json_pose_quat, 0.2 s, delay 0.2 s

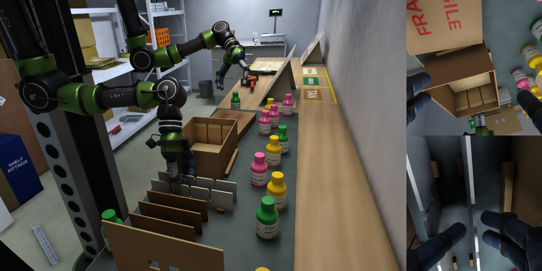R 467 -180 79, 14 14 -98, -2 99 14, 15, tips 0 -17 145, 12 15 147, -12 15 146. L 504 231 230, 3 -54 -84, 93 -29 23, 91, tips 0 55 146, 12 -54 146, -12 -54 146. Base. Camera 734 -699 496, -33 83 -45, 94 33 -7
{"right": {"position": [0.467, -0.180, 0.079], "rotation": [0.071, -0.007, 0.995, 0.069], "gripper": 0.015, "thumb": [0.000, -0.017, 0.145], "index": [0.012, 0.015, 0.147], "middle": [-0.012, 0.015, 0.146]}, "left": {"position": [0.504, 0.231, 0.230], "rotation": [0.244, 0.790, 0.544, -0.147], "gripper": 0.091, "thumb": [0.000, 0.055, 0.146], "index": [0.012, -0.054, 0.146], "middle": [-0.012, -0.054, 0.146]}, "base": [0.000, 0.000, 0.000]}

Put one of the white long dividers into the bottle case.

{"right": {"gripper": 0.004, "thumb": [0.000, -0.011, 0.145], "index": [0.012, 0.008, 0.147], "middle": [-0.012, 0.008, 0.146]}}
